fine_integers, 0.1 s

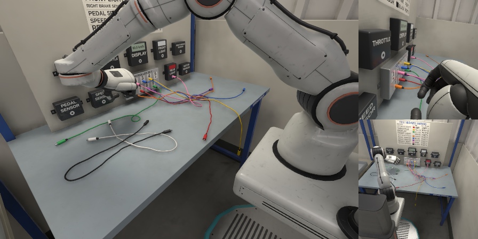R 764 120 116, 47 -28 -84, -13 -96 24, 12, tips 25 43 155, 25 91 157, 9 62 105, -14 57 94, -30 56 84. Base. Camera 85 503 422, 57 -64 -52, -76 -65 -2
76372,12015,11555,27766,-996,7241,1236,2463,4258,15454,2479,9062,15679,902,6187,10545,-1389,5735,9362,-3044,5552,8446,0,0,0

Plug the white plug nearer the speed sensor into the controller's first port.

74688,17388,8903,28835,-1927,7652,1205,2487,4278,15454,2476,9044,15666,899,6199,10570,-1395,5708,9307,-3029,5594,8373,-1,-9,3
